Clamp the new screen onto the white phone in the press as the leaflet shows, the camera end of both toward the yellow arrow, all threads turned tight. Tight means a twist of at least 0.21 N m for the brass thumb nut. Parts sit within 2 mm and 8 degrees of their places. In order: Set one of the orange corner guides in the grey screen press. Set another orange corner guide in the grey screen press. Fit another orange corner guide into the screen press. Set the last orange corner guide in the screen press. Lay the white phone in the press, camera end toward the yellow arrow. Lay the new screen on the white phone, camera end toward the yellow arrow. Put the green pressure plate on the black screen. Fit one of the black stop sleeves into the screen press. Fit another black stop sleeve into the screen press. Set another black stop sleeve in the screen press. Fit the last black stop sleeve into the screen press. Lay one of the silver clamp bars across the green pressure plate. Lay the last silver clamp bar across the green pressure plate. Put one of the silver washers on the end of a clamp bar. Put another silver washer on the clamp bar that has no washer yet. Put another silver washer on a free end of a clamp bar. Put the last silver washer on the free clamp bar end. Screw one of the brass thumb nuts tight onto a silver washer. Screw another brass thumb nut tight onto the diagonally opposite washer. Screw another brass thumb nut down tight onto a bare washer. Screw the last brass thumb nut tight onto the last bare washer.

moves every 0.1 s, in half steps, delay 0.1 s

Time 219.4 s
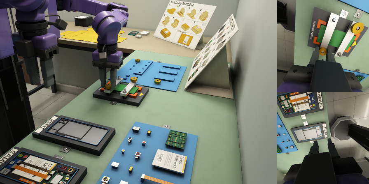C528 R438567384500600500405500532033e365506344 L476593435501600500598499478026e477540519

L500500500500584500500
L500500500500550500500
hold
L500500500
hold
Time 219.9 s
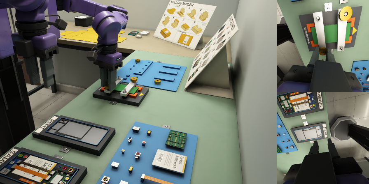C528 R438567384500600500405500532033e365506344 L476593435500600500580500440026e476543519

hold
L500500500500500500510
L500500500500500500509
hold
hold
L500500500500478500500
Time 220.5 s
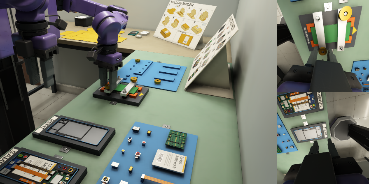C528 R438567384500600500405500532033e365506344 L476593435500600500580500440035e476543519

L500500500500436500500e503486503
L500500500500398500500
L498500501500378500500e506472504
L500498500500372500500
L500498500500370500500e505468502
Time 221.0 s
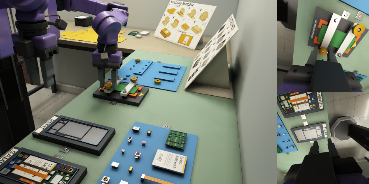C528 R438567384500600500405500532033e365506344 L476593435500600500600500492035e477540519

L500500500500368500500
L500500500500368500500e504466499
L500500500500388500500
L500498500500424500500
L501500502500460500465
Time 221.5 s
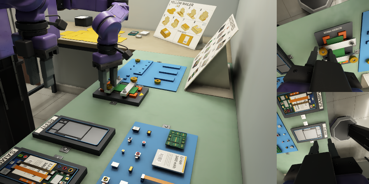C528 R438567384500600500405500532033e365506344 L476593435500600500568500574035e478532519

hold
L498500501500494500500
hold
L497500499500524500500e499516503
L497500499500572500500
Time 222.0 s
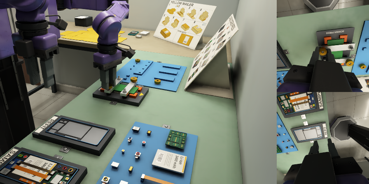C528 R439567384500600500405500532033e365506344 L476593435500600500559500581026e478530519

L499500498500588500500
L499500498498568501500
hold
hold
hold
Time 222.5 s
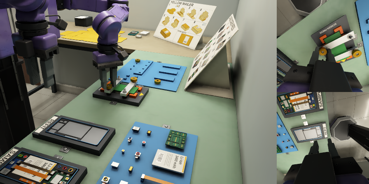C528 R439567384500600500405500532033e365506344 L476593435500600500586500550027e478534519

hold
L499500498500536500500e498516501
L499500498500562500500
L497500499500560500500
L498500501500536500500
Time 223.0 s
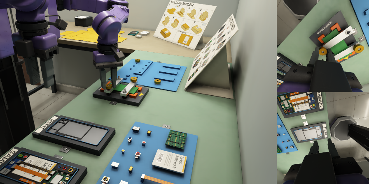C528 R438567384500600500405500532033e365506344 L476593435500600500595500531027e478535519

hold
hold
hold
L497500499500534500500e497516499
L497500499500562500500
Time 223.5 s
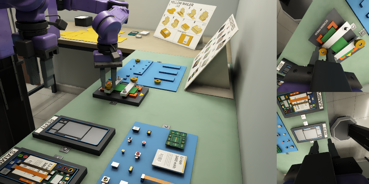C528 R439567384500600500405500532033e365506344 L476593435500600500598500521026e477536519

L497500499500558500500
L497500499500534500500
hold
L498500501
hold
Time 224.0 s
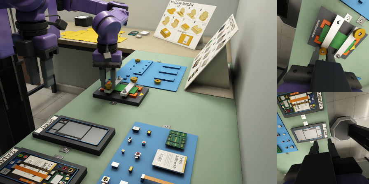C528 R439567384500600500405500532033e365506344 L476593435501600500600499493025e477539519

hold
L498500501501536502500
L498500501501564502500e496522500
L500500500500562500500
L500500500500538500500
hold
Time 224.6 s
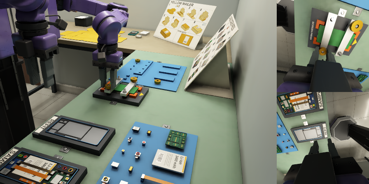C528 R439567384500600500405500532033e365506344 L476593435500600500595500469027e477541519

hold
hold
L500500500500502500510
hold
hold
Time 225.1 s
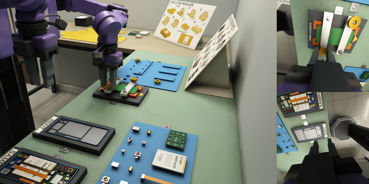C528 R438567384500600500405500532033e365506344 L476593435500600500593500463037e476542519

hold
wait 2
L502482510500492500500
L505466524500478500500
L516464558500446500500
L525476593500416500500e512464594
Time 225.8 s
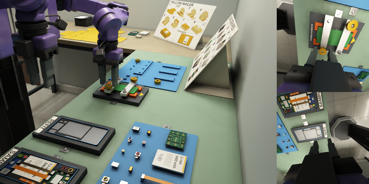C528 R438567384500600500405500532033e365506344 L476590437500600500595500470037e477540520

L534488624500388500500e506468622
L539496642501372502500e495466639
L542498651501362502500e481466648
L541500653501358502500e468470647
L541500653500358500500e456472638
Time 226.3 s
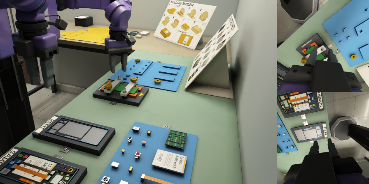C528 R439567384500600500405500532033e365506344 L484587464500600499586500551037e478532545

L539502654503358501500e445472636
L542500655503360501500e434480625
L541500653501360502500
L542500655501358502500
L541500653500358500500
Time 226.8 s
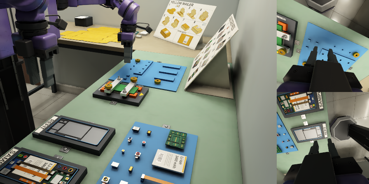C528 R438567384500600500405500532033e365506344 L492587496500600499501501600037e466527573

L541500653503358501500
L540502652503362501500
L537510638503374501500
L531520616502394499500
L520536582502426499500
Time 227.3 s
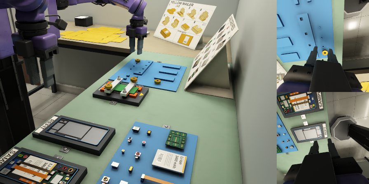C528 R438567384500600500405500532033e365506344 L501588527500600500417500556037e448526590

L512546549500458500500
L506538521500482500500
L503522507
hold
hold
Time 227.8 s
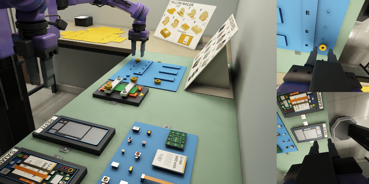C528 R439567384500600500405500532033e365506344 L503595535500600500405500533037e444527593

hold
L500514500
L500528500
L500536500
L500532500
L500520500
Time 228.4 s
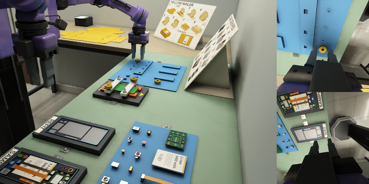C528 R438567384500600500405500532033e365506344 L503599535500600500406500533037e444527593

hold
hold
L500500500500500500463
hold
hold
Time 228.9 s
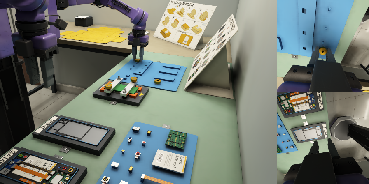C528 R438567384500600500405500532033e365506344 L503601535500600500406500533027e445528593

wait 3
L500474500
L499448498500496500500
L498426484500484500500
L495424463500466500500
Re500500500 L491444426501434502500e539494474
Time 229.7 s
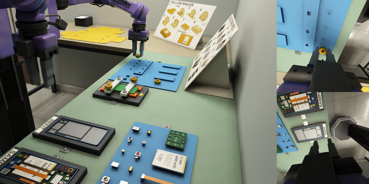C528 R438567384500600500405500532033e365506344 L503593534500600500404500528027e444527593

L488470394501406502500
L485490369501382502500
L484496356500370500500
L483498353500364500500e583480415
L480498351500362500500e581478403
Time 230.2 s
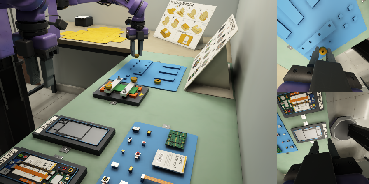C528 R439567384500600500405500532033e365506344 L500587510500600501410500456027e456524584

L480500351499362498500e575472393
L482498351497362499500e568470385
L482498351497362499500e558464376
L482498351497362499500e548460366
L482498351499362498500e537462360
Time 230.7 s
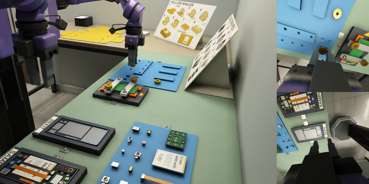C528 R439567384500600500405500532033e365506344 L496587478500600501489500401027e472518560

L482498351497362499500e524460354
L484498350497362499500e511464353
L483498353497364499500e493454346
L482500361498372501500e471436340
L482500374500384500500e434400326
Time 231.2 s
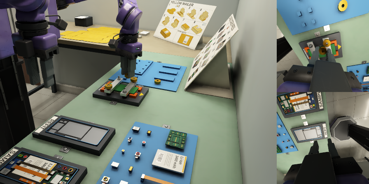C528 R439567384500600500405500532033e365506344 L492587447499600501577501436027e477510529

L492498400499408498500e415398342
L501494429498432494500e417420375
L507492461496460495500e443456428
L506494483
hold
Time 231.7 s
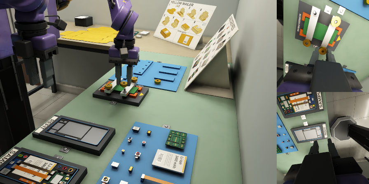C528 R438567384500600500405500532033e365506344 L490587430500600500599500486027e463494500

hold
hold
hold
L500504500
L501508502e495498491
